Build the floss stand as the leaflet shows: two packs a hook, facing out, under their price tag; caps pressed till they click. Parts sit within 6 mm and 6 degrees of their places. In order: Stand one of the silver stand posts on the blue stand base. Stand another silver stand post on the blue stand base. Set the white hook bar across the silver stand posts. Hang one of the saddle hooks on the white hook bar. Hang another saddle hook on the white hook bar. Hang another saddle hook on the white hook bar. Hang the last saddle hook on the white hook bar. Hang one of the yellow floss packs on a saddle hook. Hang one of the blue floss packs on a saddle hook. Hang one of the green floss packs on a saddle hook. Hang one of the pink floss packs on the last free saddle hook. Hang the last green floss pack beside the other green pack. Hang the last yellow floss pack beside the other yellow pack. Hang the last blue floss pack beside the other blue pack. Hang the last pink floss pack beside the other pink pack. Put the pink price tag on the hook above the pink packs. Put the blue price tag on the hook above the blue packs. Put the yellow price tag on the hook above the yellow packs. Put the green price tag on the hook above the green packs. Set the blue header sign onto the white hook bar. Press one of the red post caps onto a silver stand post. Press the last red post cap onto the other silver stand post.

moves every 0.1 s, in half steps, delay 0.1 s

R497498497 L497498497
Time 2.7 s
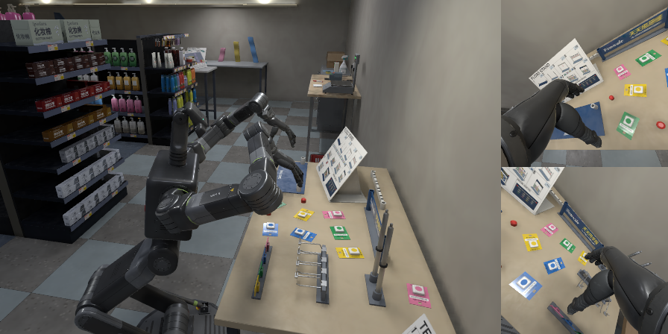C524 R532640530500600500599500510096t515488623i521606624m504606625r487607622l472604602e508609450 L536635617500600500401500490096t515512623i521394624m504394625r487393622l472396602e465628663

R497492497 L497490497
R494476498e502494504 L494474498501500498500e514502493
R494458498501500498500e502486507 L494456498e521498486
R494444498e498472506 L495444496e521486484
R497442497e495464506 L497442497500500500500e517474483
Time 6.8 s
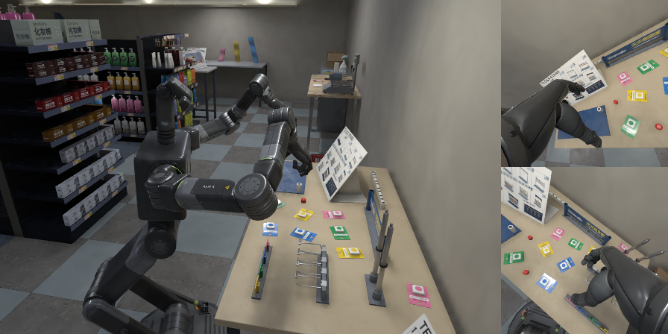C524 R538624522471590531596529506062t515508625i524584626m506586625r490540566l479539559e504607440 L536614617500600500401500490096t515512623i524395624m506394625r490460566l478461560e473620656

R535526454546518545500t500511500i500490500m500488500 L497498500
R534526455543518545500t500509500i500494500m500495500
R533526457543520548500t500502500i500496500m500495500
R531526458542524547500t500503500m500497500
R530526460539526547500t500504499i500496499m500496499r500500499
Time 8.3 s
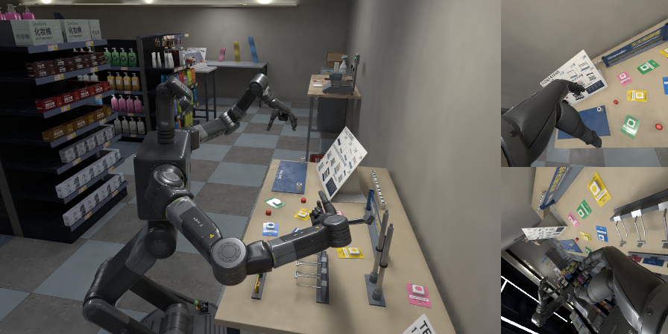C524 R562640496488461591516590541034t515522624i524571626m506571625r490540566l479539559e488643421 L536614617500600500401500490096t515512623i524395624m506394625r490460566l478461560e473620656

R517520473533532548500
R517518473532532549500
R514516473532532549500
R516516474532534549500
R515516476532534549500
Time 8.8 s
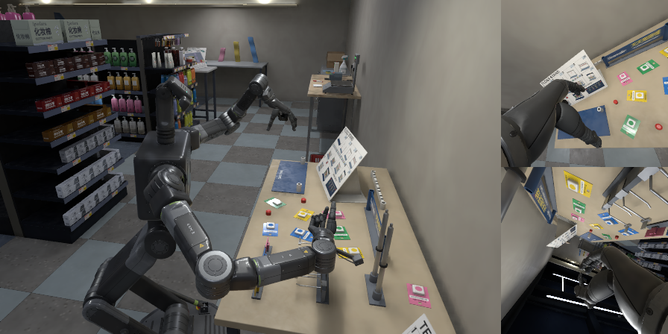C524 R568644488533441573494576564034t515522624i524571626m506571625r490540566l479539559e478650416 L536614617500600500401500490096t515512623i524395624m506394625r490460566l478461560e473620656

R516514477532534549500
R516512477532532549500
R516512477532532549500
R516510477533534548500e477490484
R519510477533536548500e482492488
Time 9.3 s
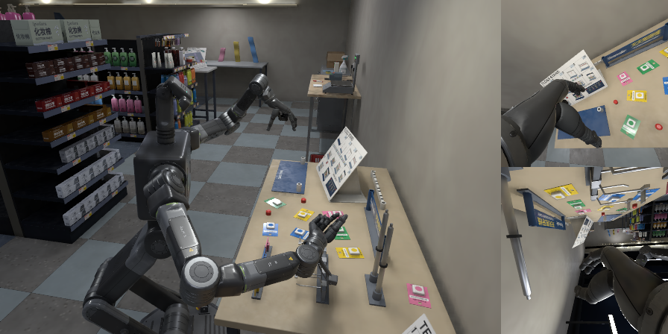C524 R575648480576449541488550586034t515522624i524571626m506571625r490540566l479539559e469651411 L536614617500600500401500490096t515512623i524395624m506394625r490460566l478461560e473620656

R521510478530536548500
R522510476530536548500
R522510476530536545500
R523508475530538545500
R525506476530540545500
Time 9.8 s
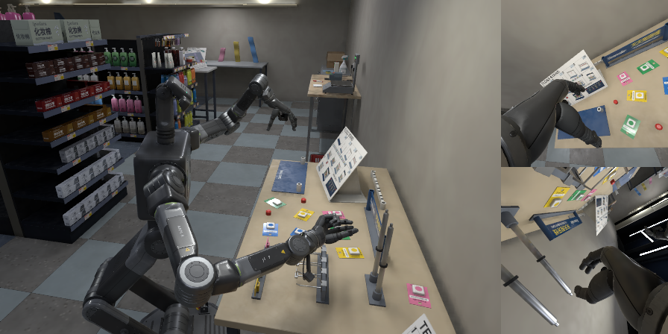C524 R582653473598481502502522598034t515522624i524571626m506571625r490540566l479539559e467650409 L536614617500600500401500490096t515512623i524395624m506394625r490460566l478461560e473620656

R525506476530542545500
R526506477529542544500
R526506477527542546500
R527506476527540546500
R527504476527538543500
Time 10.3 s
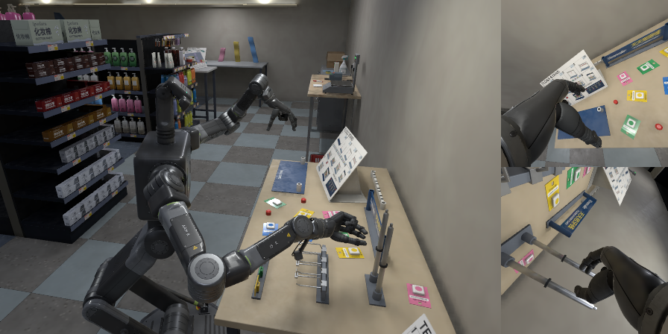C524 R589657465591524467533504594034t515522624i524571626m506571625r490540566l479539559e474650413 L536614617500600500401500490096t515512623i524395624m506394625r490460566l478461560e473620656

R522504479523530535500
R514502486515522525500
R506500492509514515500
hold
R498498499
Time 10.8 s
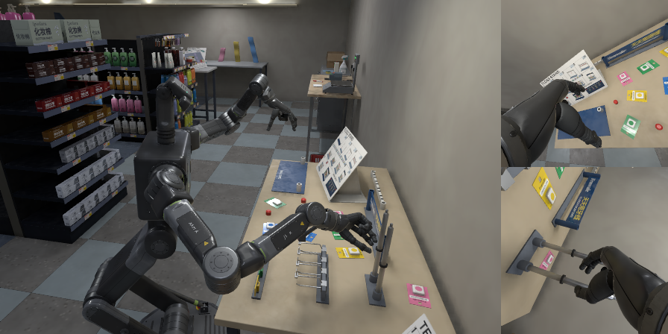C524 R593659461574550455552500586034t515522624i524571626m506571625r490540566l479539559e483649419 L536614617500600500401500490096t515512623i524395624m506394625r490460566l478461560e473620656

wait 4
R498496499
hold
hold
R497496500
hold
hold
R512508492
R527520483
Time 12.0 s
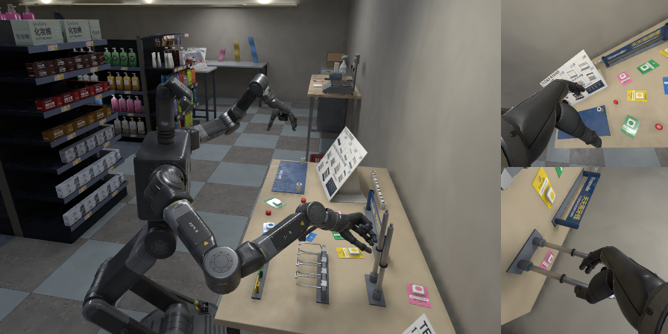C524 R593659461574550455552500586034t515522624i524571626m506571625r490540566l479539559e483649419 L536614617500600500401500490096t515512623i524395624m506394625r490460566l478461560e473620656

R534524481
R530520483501500498500
R525516485
R523514485
R513506490
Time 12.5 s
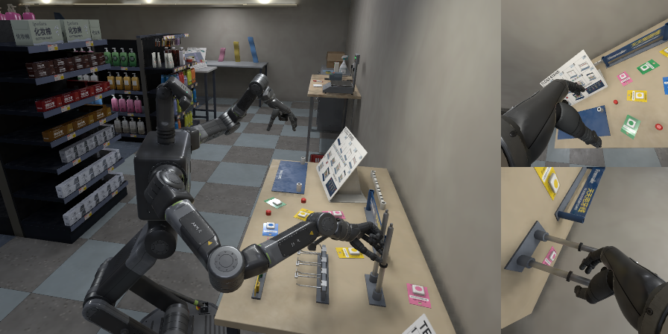C524 R601665456574550455552500585034t515522624i524571626m506571625r490540566l479539559e485650421 L536614617500600500401500490096t515512623i524395624m506394625r490460566l478461560e473620656

hold
hold
R497498500t500502500i500497500m500497500
Rt500505500i500495500m500495500
Ri500495500
Rt500504500i500494500m500495500
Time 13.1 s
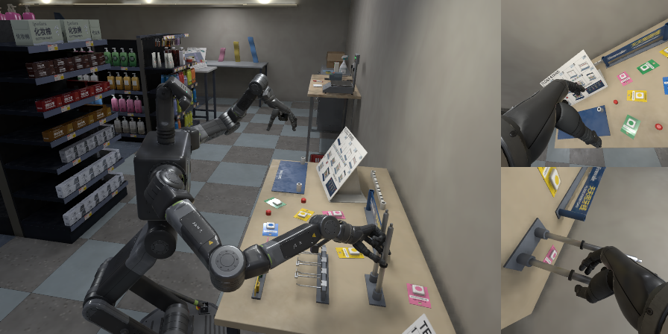C524 R602666455574550455552500586028t515525624i524568626m506567625r490540566l479539559e486650422 L536614617500600500401500490096t515512623i524395624m506394625r490460566l478461560e473620656

Rt500504500i500494500m500495500
Rt500504500i500494500m500495500
Rt500504500i500494500m500495500
Rt500504500i500494500m500495500
Rt500504500i500494500m500495500
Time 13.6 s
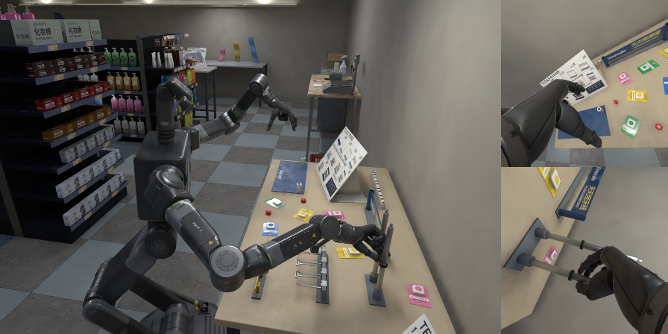C524 R602666455574550455552500586014t515530624i524560626m506560625r490540566l479539559e486650422 L536614617500600500401500490096t515512623i524395624m506394625r490460566l478461560e473620656

Rt500499500i500499499m500495500
Rt500503499i499497499m500499499
Rt501510497i499495498m500497498r500500498l500500499
Rt501517495i498492498m500496497r500500497l500500497
Rt501518495i498491497m500494497l501500497
Rm500493497r500500497
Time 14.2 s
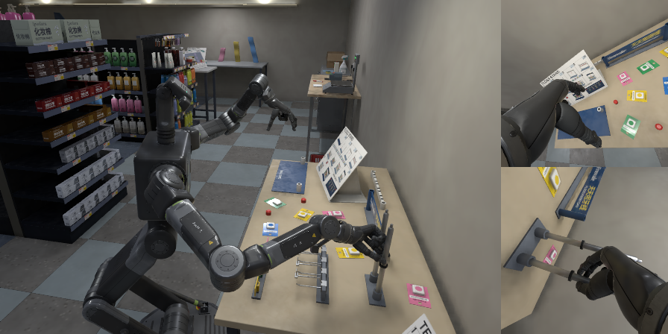C524 R602666455574550455552500586011t515532624i524557626m506557625r490540564l479539557e486650422 L536614617500600500401500490096t515512623i524395624m506394625r490460566l478461560e473620656

Rr500500497l501501498
Rl500500498
Rr500500497l500500498
Rr500500497l500500498
hold
